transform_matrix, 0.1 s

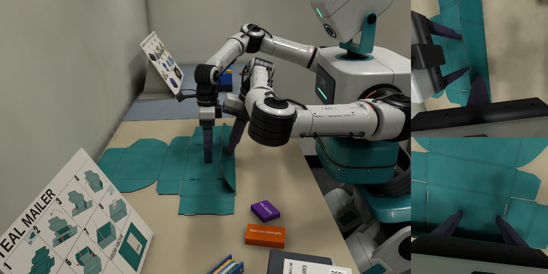R 492 -31 815, 2 0 -100, 1 -100 0, 100. L 422 49 858, 34 0 -94, -94 -2 -34, 0. Base. Camera 424 1029 1358, 7 -91 -42, -100 -5 -5
right matrix: 1.000 0.013 0.020 0.492 0.013 -1.000 0.001 -0.031 0.020 -0.001 -1.000 0.815; gripper: 0.100
left matrix: 0.017 -0.940 0.341 0.422 -1.000 -0.017 0.003 0.049 0.003 -0.341 -0.940 0.858; gripper: 0.000
base: 0.000 0.000 0.000

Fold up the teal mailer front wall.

right matrix: 1.000 0.021 0.006 0.488 0.021 -1.000 0.005 -0.032 0.006 -0.005 -1.000 0.802
left matrix: 0.020 -0.939 0.343 0.436 -1.000 -0.018 0.008 0.051 -0.001 -0.343 -0.939 0.847
